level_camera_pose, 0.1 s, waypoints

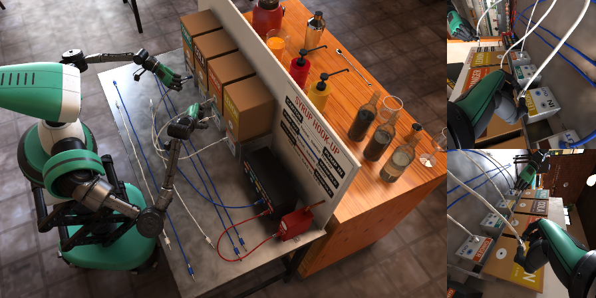R -71 1115 884, 69 65 32, -40 -3 92, 3, tips 19 34 106, 19 59 107, 7 46 62, -10 44 55, -22 42 51. L -204 1246 1200, 71 64 28, -40 4 92, 3, tips 17 -35 106, 18 -59 108, 7 -45 62, -10 -43 55, -22 -42 50. Base. Camera 2192, 0 83 56, 100 0 0
R482779471569565532460497592003t500500500i500500500m500500500r500500500l500500500 L449812550571564528460504592003t500500500i500500500m500500500r500500500l500500500 B500500500

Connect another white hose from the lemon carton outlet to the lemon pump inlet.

R486789473563571531458497591000t500509495i501492495r500500499l501500500 L452822552565572525460504592000t501489494i502510494l501501500
